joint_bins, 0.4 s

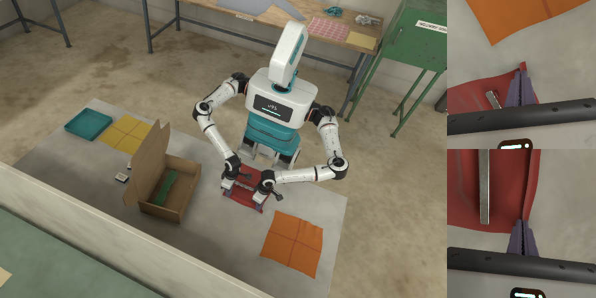R joints 91 11 -107 78 -86 73 -28, 494 -26 13, 0 0 -100, 100 7 0, 2. L joints 88 32 -103 92 -92 76 143, 483 145 13, 1 0 -100, 99 -13 1, 2. Torso joints 354. Base. Camera 1275 281 1327, -59 -28 -75, -49 87 7

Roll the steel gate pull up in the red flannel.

129 130 128 133 127 127 132 6 129 129 126 132 128 127 131 6 128 128 128 128
